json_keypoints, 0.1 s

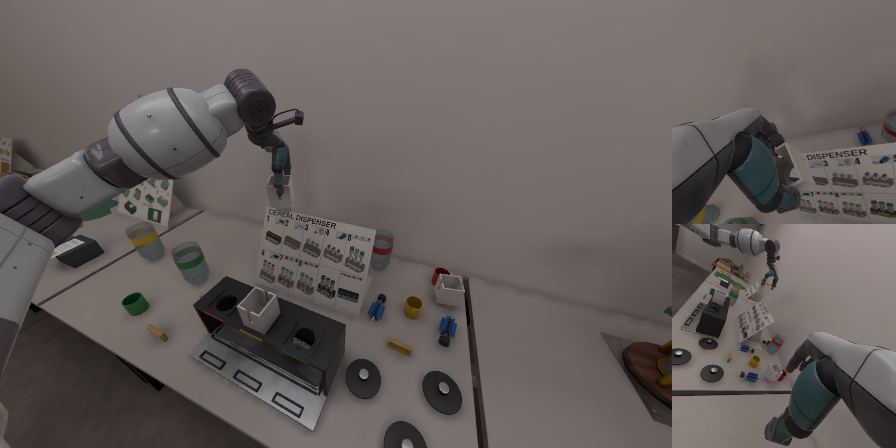R 578 -421 364, 13 23 -97, 49 83 26, 60, tips 21 3 153, 21 112 154, 8 55 93. L 709 429 407, -9 -4 -99, -89 -43 10, 62, tips 22 -14 153, 30 -97 155, 5 -97 155. Base. Camera 197 35 682, 76 33 -56, 39 -92 0
{"right": {"points": [562.3, -448.1, 480.4, 558.2, -454.3, 354.2, 597.0, -387.8, 374.8], "thumb": [21.3, 3.5, 153.3], "index": [21.0, 112.4, 154.4], "middle": [8.4, 54.7, 92.5]}, "left": {"points": [720.2, 434.2, 526.4, 672.2, 411.0, 411.3, 745.8, 446.8, 402.8], "thumb": [22.0, -14.5, 153.3], "index": [30.1, -97.0, 154.6], "middle": [5.5, -97.3, 154.9]}, "base": [0.0, 0.0, 0.000]}

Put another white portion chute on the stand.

{"right": {"points": [562.3, -448.1, 480.3, 558.1, -454.6, 354.1, 597.0, -387.9, 374.7], "thumb": [21.4, 3.8, 153.3], "index": [21.1, 113.2, 154.4], "middle": [8.4, 54.9, 92.0]}, "left": {"points": [664.9, 441.4, 520.7, 621.8, 425.8, 404.8, 685.1, 448.1, 397.9], "thumb": [22.8, -33.7, 151.3], "index": [29.9, -84.4, 153.1], "middle": [5.6, -89.1, 153.3]}, "base": [0.0, -0.1, 0.000]}
